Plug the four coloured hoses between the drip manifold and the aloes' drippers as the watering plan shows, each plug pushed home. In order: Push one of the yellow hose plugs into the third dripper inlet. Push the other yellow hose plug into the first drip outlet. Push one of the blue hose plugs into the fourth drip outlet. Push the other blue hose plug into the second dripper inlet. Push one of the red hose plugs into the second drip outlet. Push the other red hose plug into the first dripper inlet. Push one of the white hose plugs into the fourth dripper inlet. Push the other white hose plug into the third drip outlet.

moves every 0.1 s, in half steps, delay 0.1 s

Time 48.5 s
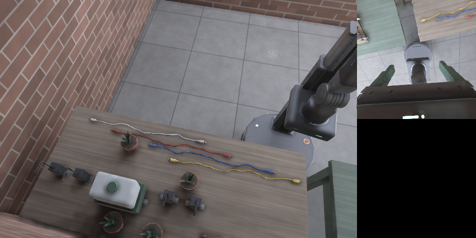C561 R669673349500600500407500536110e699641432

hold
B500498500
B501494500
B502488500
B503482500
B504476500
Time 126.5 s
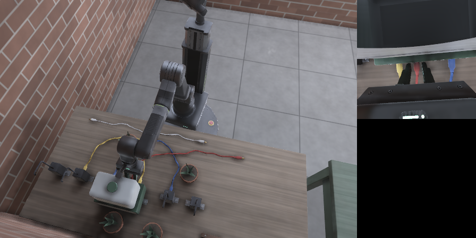C561 R446772317492594467403500524025e494703417

hold
R513472514500494500500
R528446529499486502500
R551434540496478503500
R572442544495470504500
R586452543495466504500
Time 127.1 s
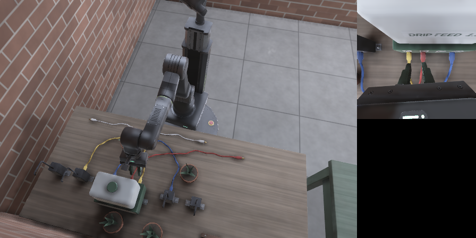C561 R453762323495593465401499511025e497700424

R593464542496464503500
R597480539496464500500
R601490540494464499500
R603500536494466499500
R604508534495466497500
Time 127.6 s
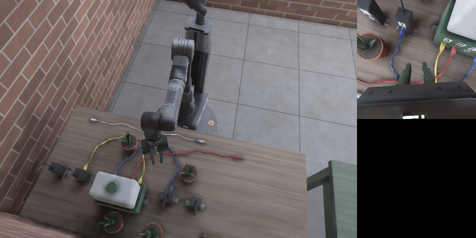C561 R479756333506591460402497479025e505694443

R605514533496464495500
R604514530496464495500
R606514526494466494500
R607514525494466494500
R607514522496464495500
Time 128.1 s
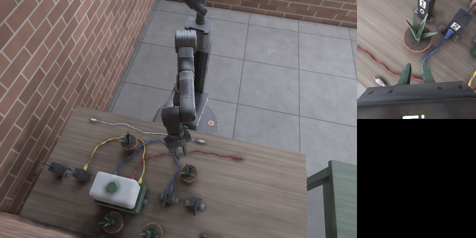C561 R510760342523589460416498446025e508693456

R605510516496462495500
R607508513497464494500
R606508510497464494500
R607508508497464494500
R608506507497464494500
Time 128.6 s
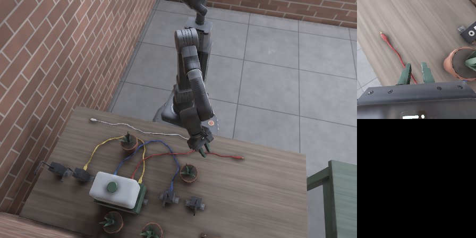C561 R539762345539586467438498422025e509693456

R609506505497464494500
R609508505499464493500
R603512504499464493500
R592514503499466493500
R570516502498472495500
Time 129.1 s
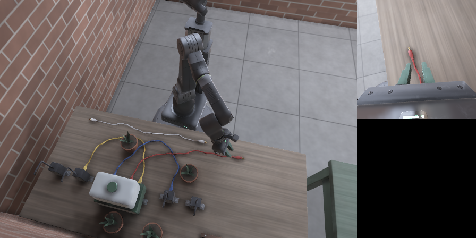C561 R567765347552583481467500406025e514694446

R546518503498478495500
R523512504
R506504501501496498500
hold
hold
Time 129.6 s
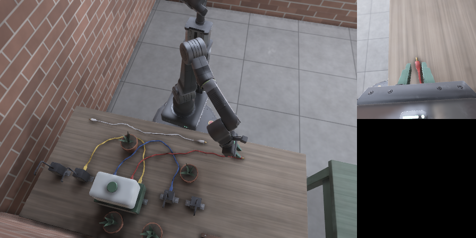C561 R574768347556582487477500403025e517695442

hold
hold
R496498500
hold
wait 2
R507526499500492500500
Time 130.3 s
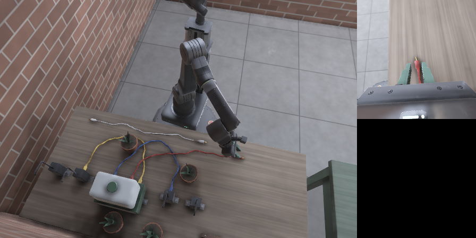C561 R573768347556582487476500403025e517695442

R514552496498484499500
R514558496500486500500
R507542499
R504522500500498500500
hold
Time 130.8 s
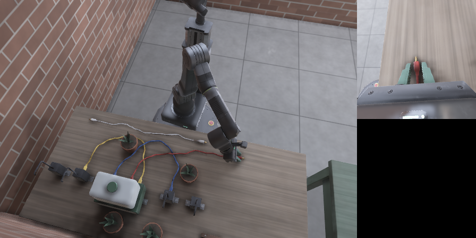C561 R576779346557582491485500401025e519696436

hold
hold
R499498502500500500475
hold
hold
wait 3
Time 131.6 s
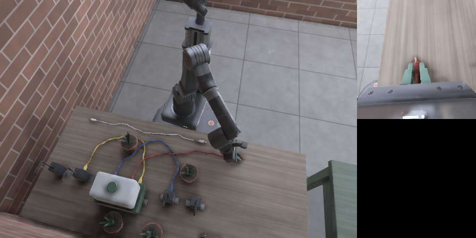C561 R576779346557582492485500401013e520696435

R493486496497506501500
R486466488493516501500
R479456480487526502500
R473462474486532504500
R467472468485534506500
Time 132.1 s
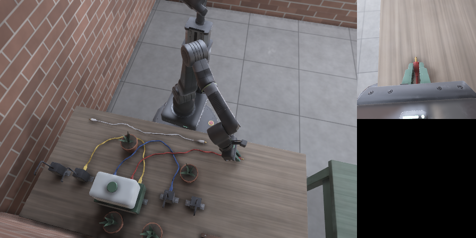C561 R572772342552582476469493405013e517695441

R466480466485536506500
R465484467485536507500
R463488468486536508500
R461490467486536508500
R463494468487536511500
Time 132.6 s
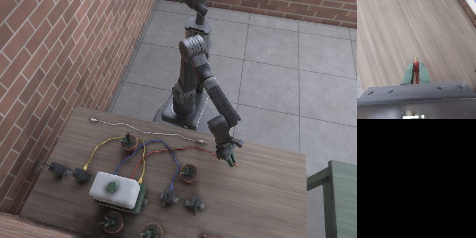C561 R564769334537581454443480420013e516694445

R463492468487536511500
R465492467487536511500
R468492467489536512500
R469490465491536513500
R471488461491536513500
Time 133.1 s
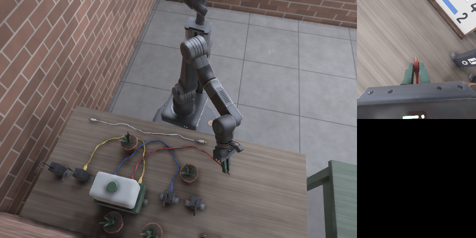C561 R555767325510577437424466445013e518694444

R474486461492536514500
R475486461492536514500
R473486462494536515500
R466490466494536515500
R459496471496536516500
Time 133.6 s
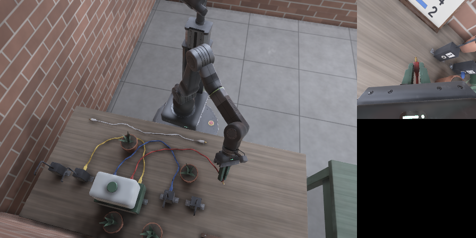C561 R547763313476572435416451478013e526698432

R450504475496536516500
R441512479499536515500
R433520486499536515500
R426526489499536518500
R430528491500534516500
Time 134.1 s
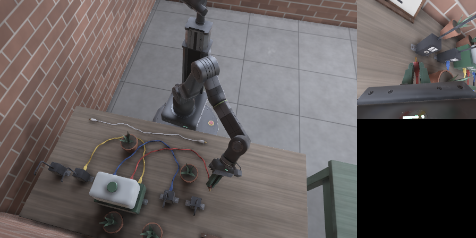C561 R531767308445565447421439506013e530703420

R442526489501528514500
R461516492501520510500
R483506498500510504500
hold
hold
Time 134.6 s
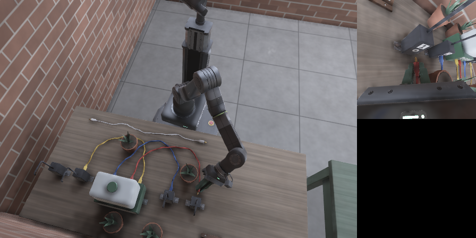C561 R522771306433561457428433517013e532707412

hold
hold
R495498493
R493498485
R492500482
R494498485
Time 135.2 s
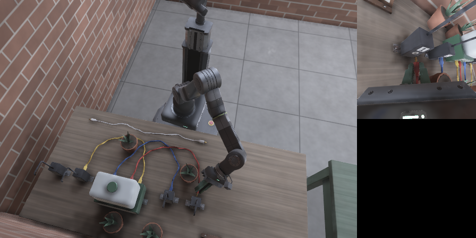C561 R521771303433561457428433517013e532708411

R496498486
R496498486
R494498485
R492500482
R492500477497498501500
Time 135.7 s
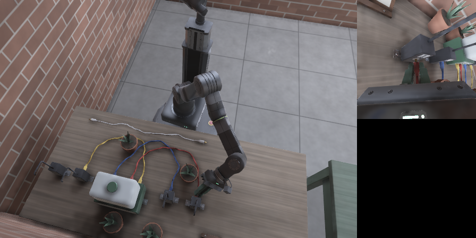C561 R520771300433561457428433517013e532709408

R490500476
R491502479
hold
hold
R497500496
R500498504
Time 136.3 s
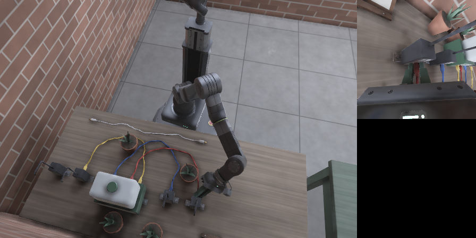C561 R520771298433561457428433517013e532711406

R499498506500500500500
R497498505500500500500
hold
hold
R498498504500502500512
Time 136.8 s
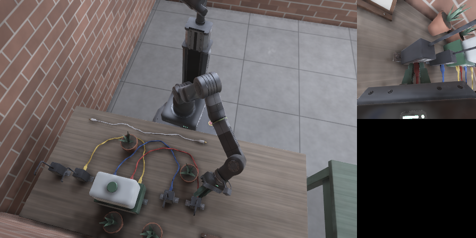C561 R520771298434561456428433517013e532710407

hold
hold
hold
hold
R500498504
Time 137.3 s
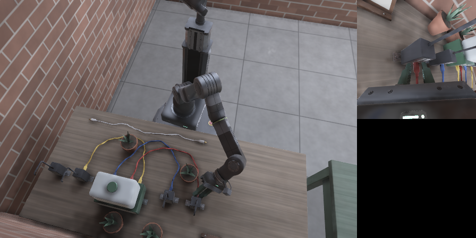C561 R520771298433561457428433518025e532710407

hold
hold
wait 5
R514468512499504497500
R527436522498510495500
R521408528497516494500
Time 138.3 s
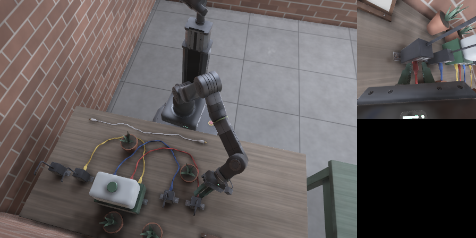C561 R523765300433562459427435521025e533709409

R508400527496520491500
R492394532492524489500
R478396540492526489500
R460410553491528488500
R445426563491530488500
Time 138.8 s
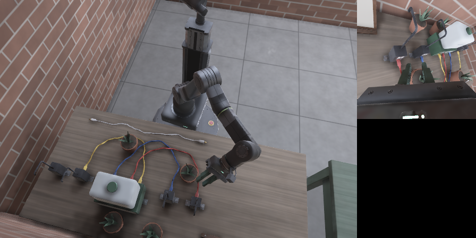C561 R521741308432566468427442538025e532707412

R430450573490530490500
R425474580489526492500
R421494582488524493500
R421504582489522494500
R419514581489522494500
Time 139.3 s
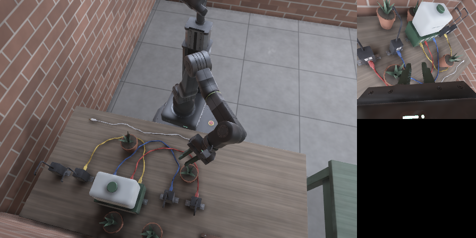C561 R502733328431569478435454560025e522699427

R419518581489520494500
R420522579491520495500
R420524579491520495500
R421526578490520497500
R421524578489520496500
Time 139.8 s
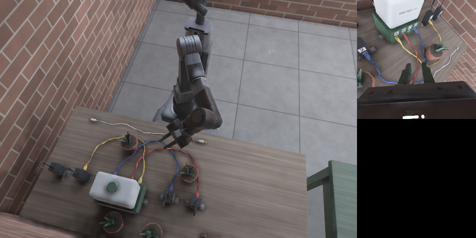C561 R478739351430570485447464577025e511693450

R419524577489520496500
R417524576489520499500
R418524574489522499500
R417522573489522499500
R412522568488522500500
